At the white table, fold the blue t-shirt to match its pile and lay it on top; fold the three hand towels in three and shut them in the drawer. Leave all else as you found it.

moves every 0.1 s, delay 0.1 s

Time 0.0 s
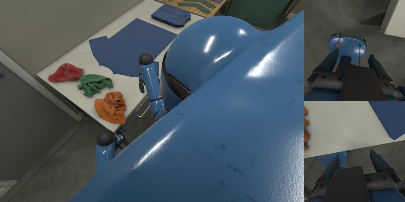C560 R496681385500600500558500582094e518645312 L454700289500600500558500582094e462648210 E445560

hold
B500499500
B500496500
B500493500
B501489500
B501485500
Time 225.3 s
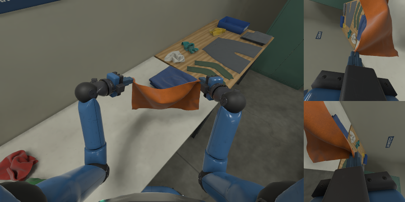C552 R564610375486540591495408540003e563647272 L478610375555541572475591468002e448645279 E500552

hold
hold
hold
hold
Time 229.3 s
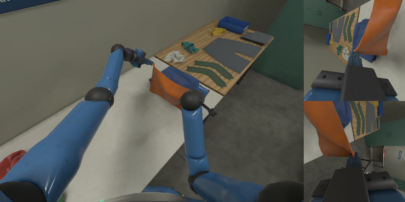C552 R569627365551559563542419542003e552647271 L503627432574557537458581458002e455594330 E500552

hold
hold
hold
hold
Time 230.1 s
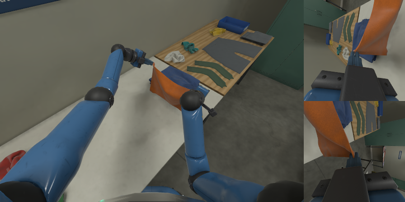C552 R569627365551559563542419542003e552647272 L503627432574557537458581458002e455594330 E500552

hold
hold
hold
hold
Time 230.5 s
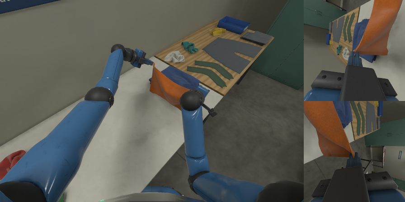C552 R569627365551559563542419542003e552647271 L503627432574557537458581458002e455594330 E500552

hold
hold
hold
hold
hold
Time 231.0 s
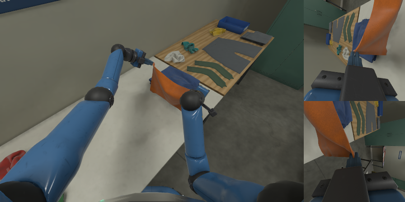C552 R569627365551559563542419542003e552647271 L503627432574557537458581458002e455594330 E500552

hold
hold
hold
hold
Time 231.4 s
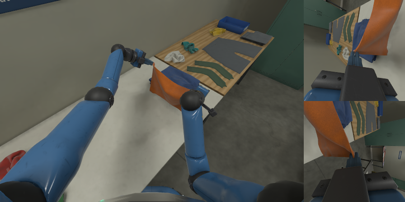C552 R569627365551559563542419542003e552647271 L503627432574557537458581458002e455594330 E500552

R497503497 L496504497
R493508493 L492509494501499501500
R489514489499501501500 L487514491501498502500
R486517486 L484517488500497502500
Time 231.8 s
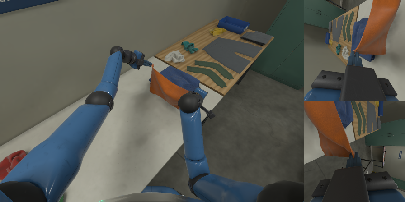C552 R566631363551559562542420542003e552648268 L500631430572558538458580458002e454601327 E500552

R485519485499501501500 L483519487500498502500
R485520485498501501500 L483519488500499502500
R486520486497501501500 L483519488499499503500
R485520487497501501500 L483520488498499503500
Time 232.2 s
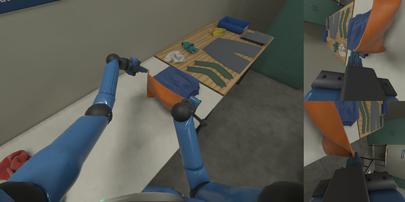C552 R560640357551562560544421543003e553650260 L492639424569560540456579457002e451611321 E500552

R484520487497501501500 L483520489498499502500
R484519487497502501500 L483520489499499502500
R484520487496502502500 L482519488499499503500
R483520488496502502500 L482520488498499503500
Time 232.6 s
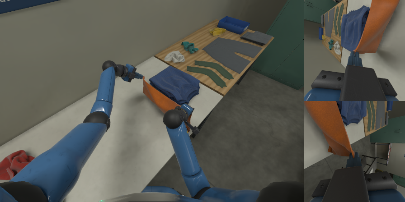C552 R553649351552565556546424546003e553650256 L485648419566564540454576454002e448618316 E500552

R483519488496502501500 L483520488497500503500
R483520488496502501500 L483520488497500503500
R483520487496502502500 L483520488498500503500
R484520487496502502500 L483519488498500503500
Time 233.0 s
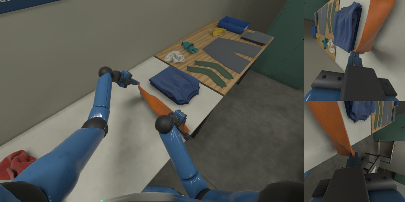C552 R545657345552569550549427548003e553650254 L477657414563568538451572451002e445622312 E500552

R484520486496502502500 L484519487497499503500
R485519486496501501500 L485519486498500503500
R485519486497501501500 L485520486498500503500
R486520485497501502500 L485520486498500502500
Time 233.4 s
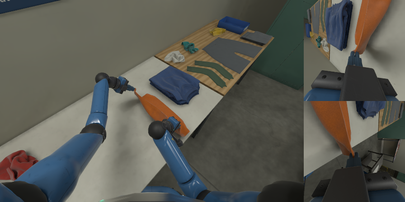C552 R538666339552572545551431551003e553651253 L470666408560572535448568449002e443627308 E500552

R486520485497501502500 L485520485498500502500
R485519485497501501500 L485519485
R485519485497501501500 L485519486499500501500
R486520485 L486520486498500502500
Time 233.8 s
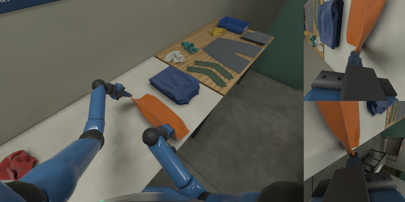C552 R532675333552575542553434553003e554651251 L463675402558574534447566447002e441631303 E500552

R486520485498501501500 L485520486498500502500
R486520485498501502500 L485520485498500502500
R485519486497500502500 L486519485498500502500
R485519486497500502500 L485519485498500502500
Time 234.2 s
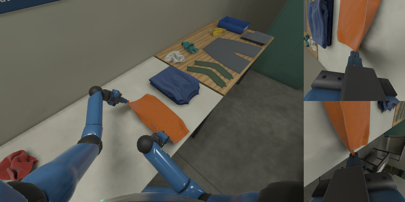C552 R526684326551577539555436554003e554651250 L457684395556576532445563445002e440634298 E500552

R485519485498500502500 L485519485498500502500
R485519485498500502500 L485519485
R485519485498500502500 L485520485498500502500
R485519485498500502500 L486519486498500502500
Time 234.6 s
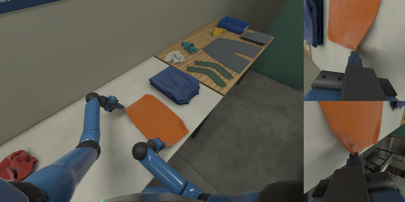C552 R519693320549579537556439556003e554651250 L450693389554578530444561444002e438636294 E500552

R487517487498500502500 L487517487498500502500
R489515489498500502500 L488515488498500502500
R491511491499500502500 L491511491
R494507493499500502500 L494507494
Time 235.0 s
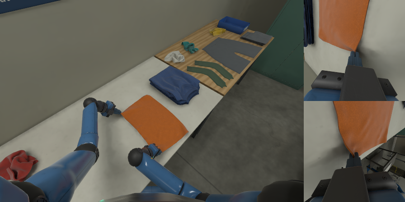C552 R514699315547581535558441557003e553651250 L445699384553580528442558443002e437637292 E500552

R497504497 L497503497500500501500
hold
hold
hold
hold
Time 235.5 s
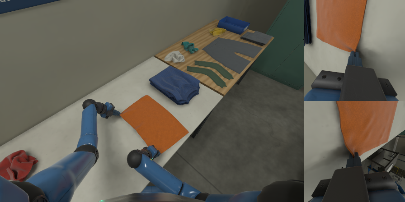C552 R513700314547581535558442558003e553651250 L444700383552581528442558443002e436638291 E500552

R502500497 L499500500
R503500496 L497501502
R503500495 L496501503499500500500
R503500495 L496500503
R504500496499500500500 L496500502
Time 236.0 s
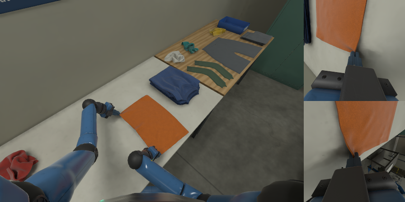C552 R514700312547581535558442557003e554651249 L443701384552581527442557442002e435636293 E500552

R503500496 L497500502
R502500497 L498500501
hold
hold
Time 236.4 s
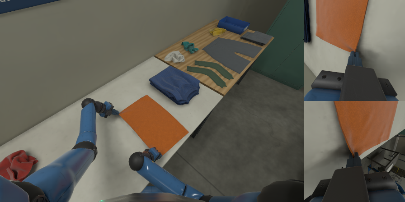C552 R516700311547582534558443558003e555651248 L442701385552581527442557442002e435636294 E500552

hold
R499499499500500501515 L499498500499500500516
R497497498499500502517 L498497500499500501518
R496496497498500502500 L497495498498500502500
R495495496497499503511 L496495495497500503515
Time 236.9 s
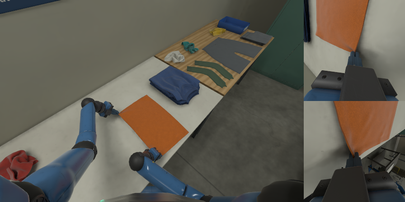C552 R515700310545583533559444559018e555651248 L441700384551582527441556441015e435636294 E500552

R494495494497499504500 L495496494497500503500
R494497493498500504500 L495496494497500503500
R494498494499500504500 L494497494497500503500
R495498494499499503500 L494498493497500502500
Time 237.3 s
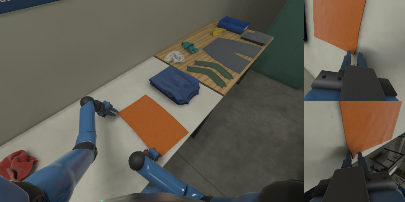C552 R512698308540586530562450561022e556651248 L439698382548585523439550439023e435636293 E500552

R496498495499499502500 L495499495498500502500
R496499497499500502500 L496500496
R498500499499500501500
hold
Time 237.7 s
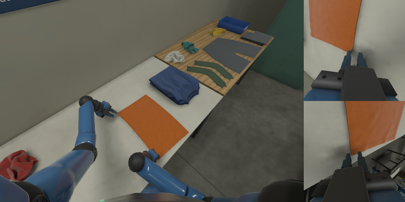C552 R510698306537588530563453562022e557651247 L437698380546587521438548438023e435637292 E500552

hold
hold
R500499499 L500499500
R500495499e501495500 L500494500e500495501
R500487500e501487500 L500486500e500486500
